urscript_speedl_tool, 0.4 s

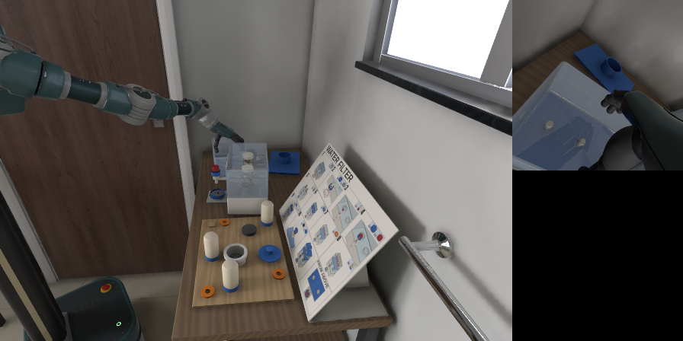R -129 542 1167, 0 100 0, 99 0 13, 92, tips 13 3 125, 20 112 118, 5 108 120, -12 118 114, -28 117 92. Base. Camera 628, 0 49 87, 100 0 0

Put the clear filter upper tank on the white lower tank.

speedl(in_tool([-0.001, -0.003, -0.157, 0.00, 0.00, 0.00]), a=5)
rq_move(0)
set_thumb([0.001, -0.024, -0.010])
set_index([0.000, 0.012, -0.004])
set_middle([0.000, 0.003, 0.000])
set_ring([0.000, 0.000, 0.000])
set_little([0.000, 0.000, 0.000])
set_base([0.000, 0.000, 0.000])
